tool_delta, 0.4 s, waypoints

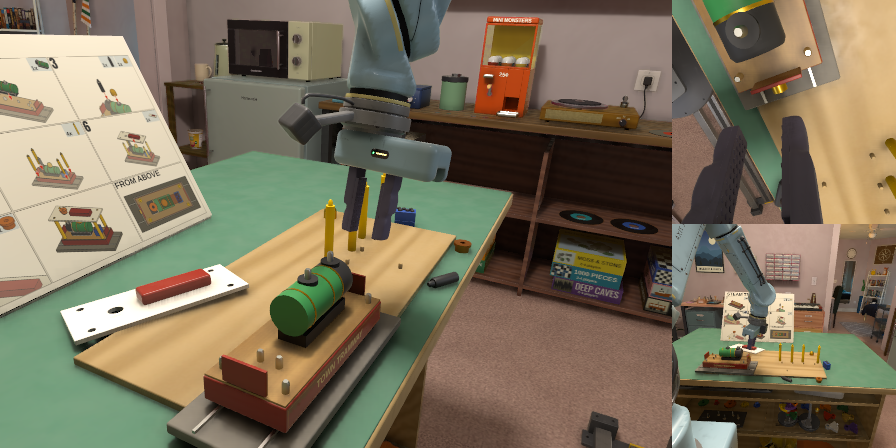R 27 173 466, -13 98 -17, -81 0 58, 24. Camera 295, 1 36 93, 100 -4 0

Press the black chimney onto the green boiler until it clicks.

R420488503500454523500
